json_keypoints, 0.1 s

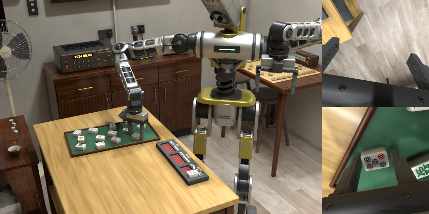R 311 -388 28, 0 0 -100, -22 -98 0, 48. L 506 197 377, 0 0 -100, 0 100 0, 110. Base. Camera 1840 98 903, -88 -21 -42, -22 97 -2
{"right": {"points": [311.1, -388.8, 148.5, 318.6, -355.2, 28.6, 303.9, -421.7, 28.4]}, "left": {"points": [506.0, 197.3, 496.8, 506.0, 262.3, 376.8, 506.1, 132.3, 376.8]}, "base": [0.0, 0.0, 0.000]}

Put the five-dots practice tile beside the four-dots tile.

{"right": {"points": [311.1, -388.7, 148.4, 316.6, -364.5, 28.5, 306.0, -412.4, 28.4]}}
